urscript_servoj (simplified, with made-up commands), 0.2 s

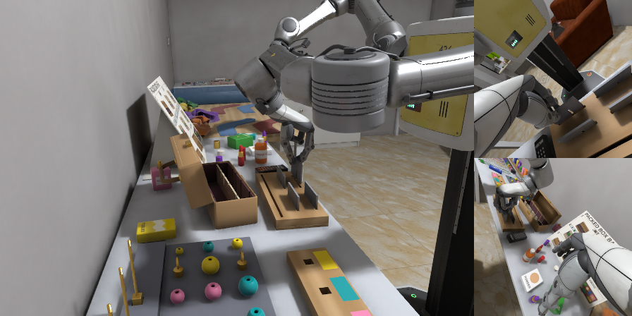R joints 30 128 -50 125 -37 29 136, 422 -392 204, 0 0 -100, 82 57 0, 104, tips 9 -10 133, 25 112 135, 7 113 135, -11 113 131. L joints 80 27 -67 105 122 -89 -91, 437 -60 81, -1 -12 -99, 100 -4 0, 0, tips 17 -44 134, 26 -59 135, 7 -59 135, -11 -46 61. Torso joints 627. Base. Camera 698 730 354, -13 -94 -31, -99 15 -3
right: servoj([0.5321, 2.2378, -0.8644, 2.1820, -0.6485, 0.5110, 2.3665])
right: rq_move(0)
right: set_thumb([0.009, -0.010, 0.133])
right: set_index([0.025, 0.112, 0.135])
right: set_middle([0.007, 0.113, 0.135])
right: set_ring([-0.011, 0.113, 0.131])
left: servoj([1.4046, 0.4674, -1.1654, 1.8251, 2.1320, -1.5554, -1.5828])
left: rq_move(255)
left: set_thumb([0.017, -0.044, 0.134])
left: set_index([0.026, -0.059, 0.135])
left: set_middle([0.007, -0.059, 0.135])
left: set_ring([-0.011, -0.046, 0.061])
set_torso([0.627])
set_base([0.000, 0.000, 0.0000])

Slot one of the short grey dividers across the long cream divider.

right: servoj([0.5318, 2.2383, -0.8635, 2.1827, -0.6490, 0.5106, 2.3674])
left: servoj([1.4115, 0.4958, -1.1466, 1.8375, 2.1467, -1.5344, -1.5303])
left: set_thumb([0.018, -0.057, 0.129])
left: set_index([0.024, -0.051, 0.132])
left: set_middle([0.006, -0.054, 0.133])
set_base([0.000, 0.000, -0.0002])
